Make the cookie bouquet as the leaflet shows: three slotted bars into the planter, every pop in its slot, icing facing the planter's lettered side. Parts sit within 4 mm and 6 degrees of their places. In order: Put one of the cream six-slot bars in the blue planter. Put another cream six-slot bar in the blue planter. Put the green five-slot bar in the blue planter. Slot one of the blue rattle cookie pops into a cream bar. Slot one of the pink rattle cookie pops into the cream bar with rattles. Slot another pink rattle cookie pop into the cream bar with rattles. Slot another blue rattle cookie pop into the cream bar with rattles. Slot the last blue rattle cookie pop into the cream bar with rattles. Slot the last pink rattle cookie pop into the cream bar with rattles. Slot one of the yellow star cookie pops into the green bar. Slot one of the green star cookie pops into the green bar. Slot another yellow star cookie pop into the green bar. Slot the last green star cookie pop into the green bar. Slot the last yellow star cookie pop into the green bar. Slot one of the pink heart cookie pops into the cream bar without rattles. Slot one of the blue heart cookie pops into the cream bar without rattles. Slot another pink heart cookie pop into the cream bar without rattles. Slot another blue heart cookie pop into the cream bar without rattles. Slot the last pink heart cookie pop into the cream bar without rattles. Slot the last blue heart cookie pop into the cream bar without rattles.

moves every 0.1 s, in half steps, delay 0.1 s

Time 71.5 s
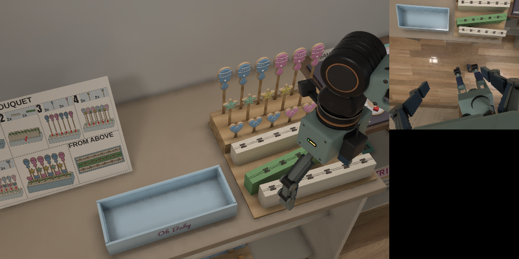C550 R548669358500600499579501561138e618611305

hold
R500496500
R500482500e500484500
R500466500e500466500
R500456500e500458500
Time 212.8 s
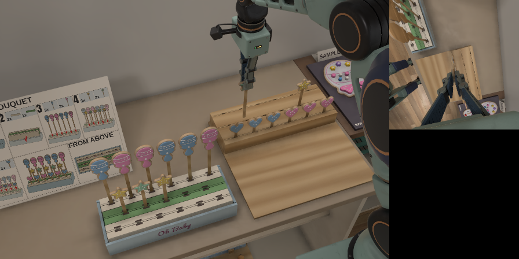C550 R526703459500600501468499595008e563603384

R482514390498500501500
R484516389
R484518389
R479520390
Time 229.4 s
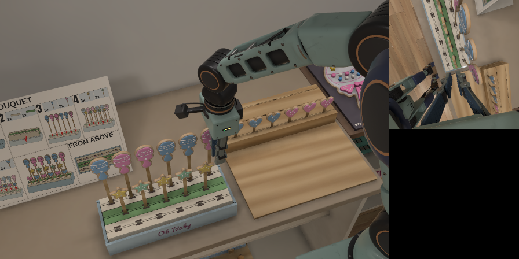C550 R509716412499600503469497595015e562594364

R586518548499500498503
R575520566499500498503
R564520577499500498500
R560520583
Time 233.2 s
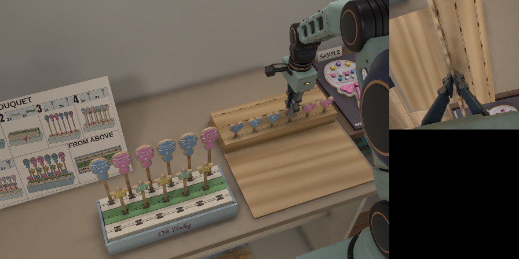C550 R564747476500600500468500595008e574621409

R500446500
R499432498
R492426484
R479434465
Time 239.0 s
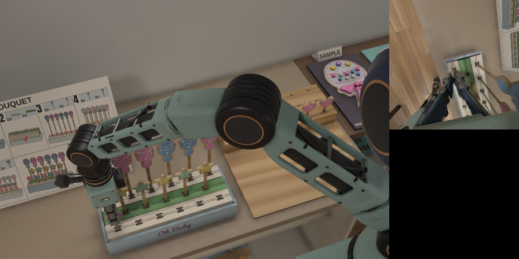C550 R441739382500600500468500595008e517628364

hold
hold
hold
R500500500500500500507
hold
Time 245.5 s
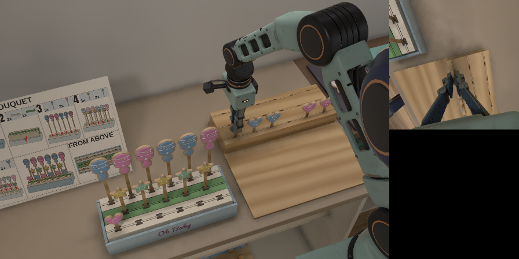C550 R522747461500600500468500595008e555620402

R500432497
R500430484
R499436464
R499458433
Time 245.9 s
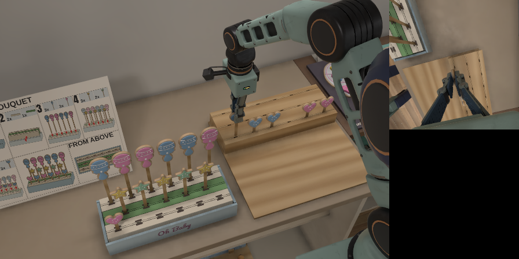C550 R522733460500600501468499595008e558613396

R500482409
R499494398
R499496395
R500496396
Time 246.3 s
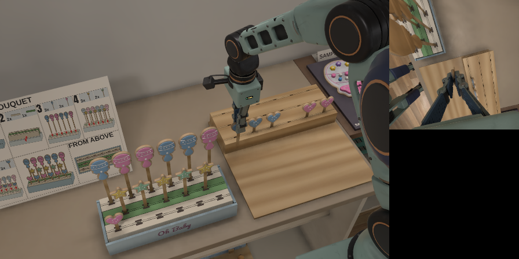C550 R522727444500600501468499595008e561603383

R499496395497500500500
R493496397
R481496399
R462498407
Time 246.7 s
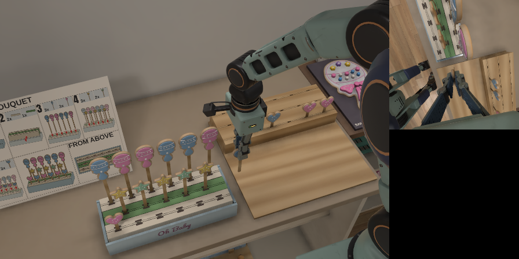C550 R521726418500600501468499595008e564596370

R443498415
R424500433
R410500447498500501500e457512492
R404500459
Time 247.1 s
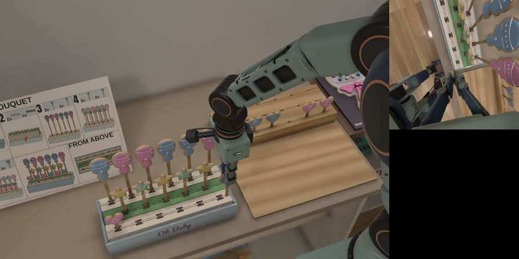C550 R509725400500600501468499595008e562594363

R400500466
R399500469
R398500470
R399500475
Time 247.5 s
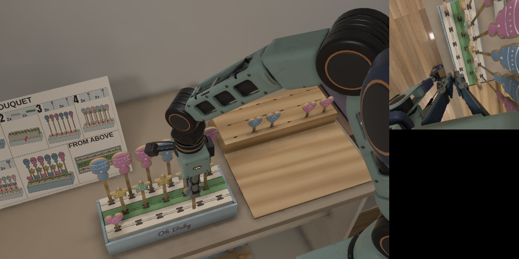C550 R488725391500600500468500595008e550599364

R398500477
R399500487
R402502498
R430516503
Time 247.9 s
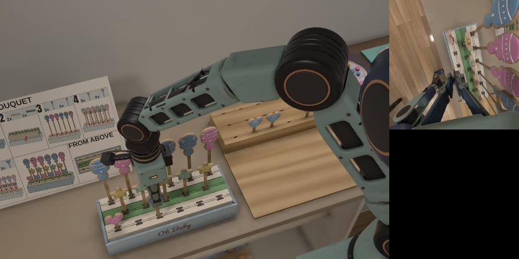C550 R468725387501600500468500595008e536608365

R461528503
R483524501
R494516502
hold
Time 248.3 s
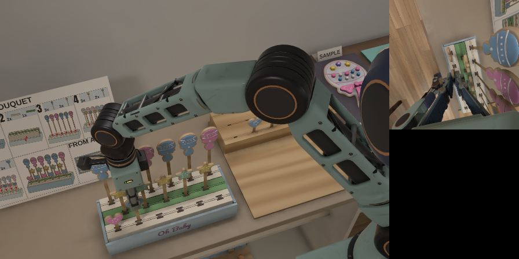C550 R455730387501600500468501595008e528616366

R501504502
hold
hold
hold
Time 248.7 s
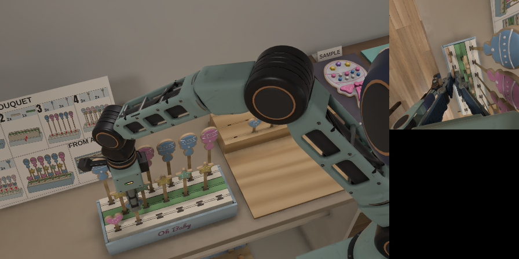C550 R455731387500600500468500595008e528616367

hold
R502502499
R502506499
R500508500
R498510501
R500510500
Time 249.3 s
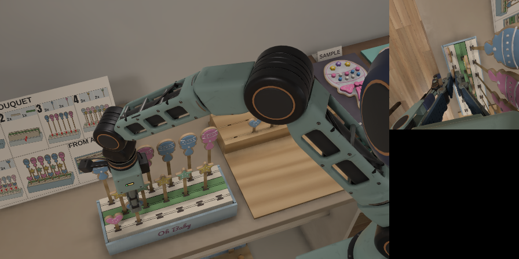C550 R455732387500600500468500595008e527616367

R500510500
R500510500
R500510500
R500512500
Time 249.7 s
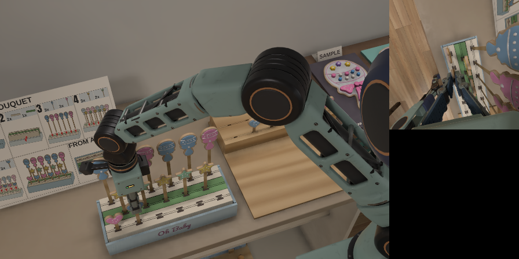C550 R455734387500600500468500595008e527617367

R500510500
R500510500
R500510500
R500510500
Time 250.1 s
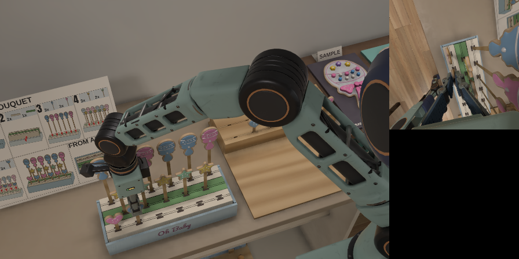C550 R455736387500600500468500595008e526618367

R500510500
R502510499
R502512499
R500510500
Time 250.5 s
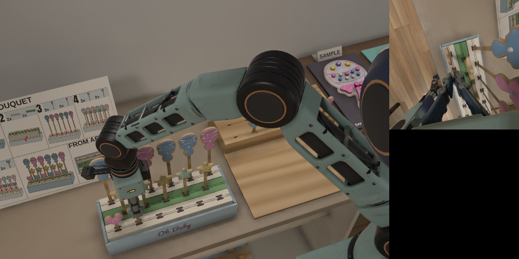C550 R455739387500600500468500595008e525619368

R500510500
hold
hold
hold
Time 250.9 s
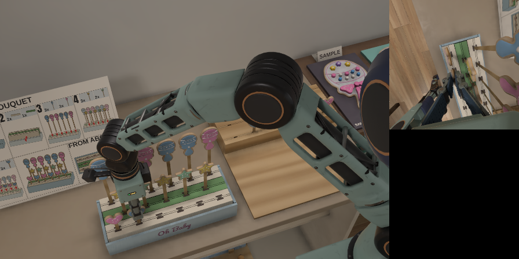C550 R455741387500600500468500595008e524620368

R500500500500500500507
hold
hold
hold
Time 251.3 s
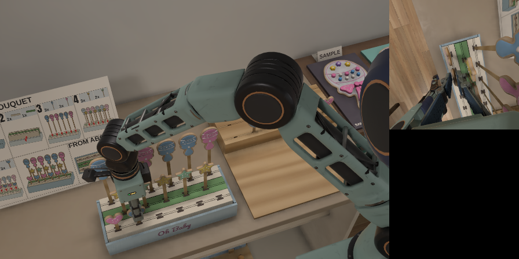C550 R455741387500600500468500595015e524620368

hold
hold
R500490500
R500480500
R500466500
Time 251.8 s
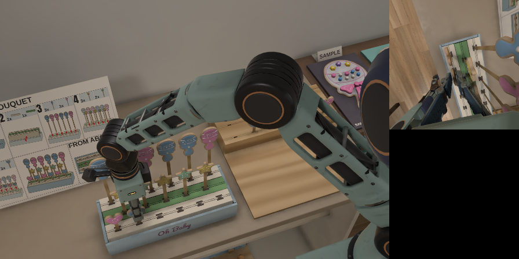C550 R455740387500600500468500595015e525620368

R503458500
R517452496
R541456493e536458481
R571470496
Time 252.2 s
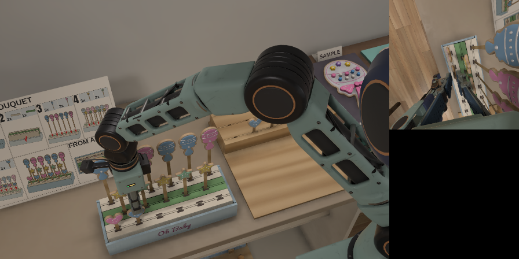C550 R456731387500600500468500595015e529615367

R597490501
R605500514
R606504524
R604506529
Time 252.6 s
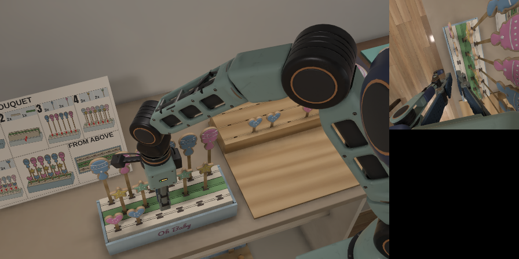C550 R475728387499600500468499595015e542604364

R605506533
R605506536
R603506534
R600506537
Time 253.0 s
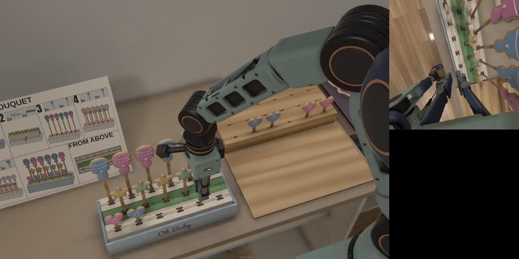C550 R499729395499600500468499595015e554597365

R598506544
R594506555
R588504563
R578504573
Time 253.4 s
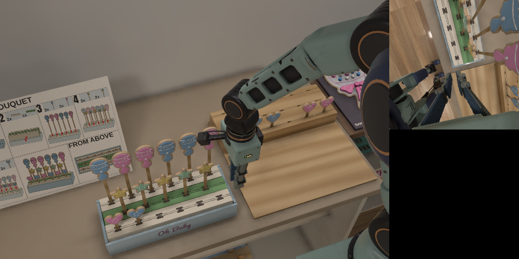C550 R520730405499600500468500595015e564594366

R572504581500500497503
R567504585
R563502586
R565502589
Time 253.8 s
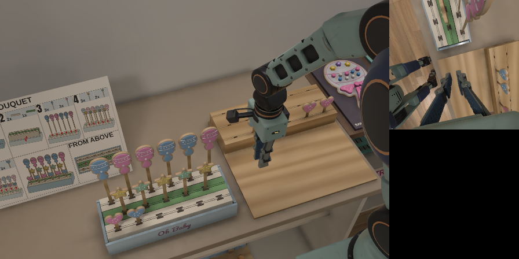C550 R535731420499600500468500595017e569596373

R564504587e509518542
R565504589
R564502587
R564502587502502499503
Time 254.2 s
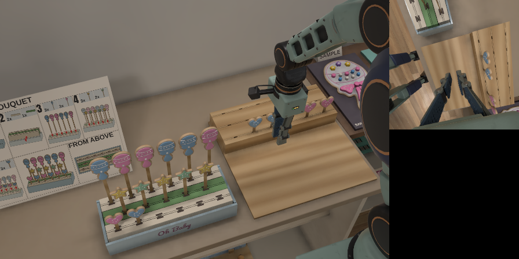C550 R550732442499600500468500595018e572600383

R565504589
R565504589
R564504587
R564502587
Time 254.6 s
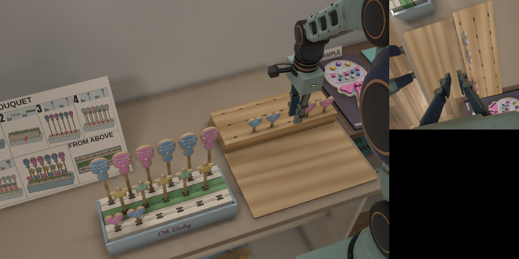C550 R565732461500600499469500595021e577606395

R560504583
R545516561
R525528534
R510526515
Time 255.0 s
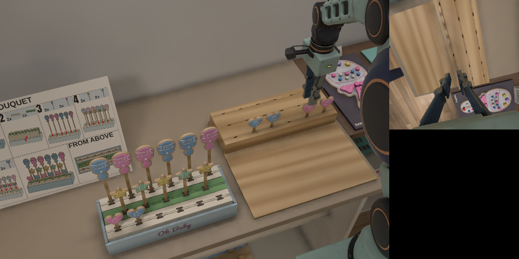C550 R577734478499600499469500595021e583615405

R502516506
R500508500
R499504498
hold
